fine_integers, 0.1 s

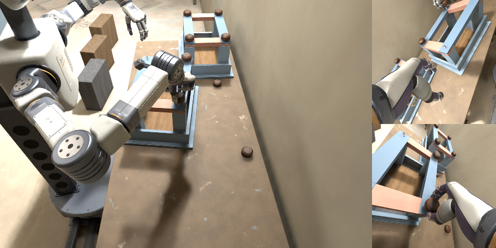R 515 -226 235, 0 -1 -100, 56 83 -1, 39, tips 15 20 124, 24 73 125, 7 74 125, -10 43 56, -22 42 51. L 419 260 242, 0 0 -100, -65 76 0, 63, tips 15 -8 124, 24 -86 126, 6 -86 126, -10 -40 66, -21 -39 60. Camera 380 -898 821, 16 67 -73, 97 -24 -1
51519,-22555,23537,9241,29952,-157,3871,1494,1969,12424,2354,7319,12488,651,7361,12507,-987,4290,5579,-2181,4178,5090,41942,25992,24202,-10806,29478,30,6298,1486,-759,12407,2408,-8560,12562,643,-8555,12566,-980,-4039,6590,-2101,-3938,5957

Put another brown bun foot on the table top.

51525,-22568,23182,9238,29952,-146,2375,1547,3378,12154,2262,6567,12357,639,6575,12312,-1000,4231,5598,-2129,4138,5126,41942,25999,24197,-10809,29478,30,6311,1471,-770,12408,2405,-8542,12562,642,-8542,12566,-983,-4044,6573,-2158,-3938,5964
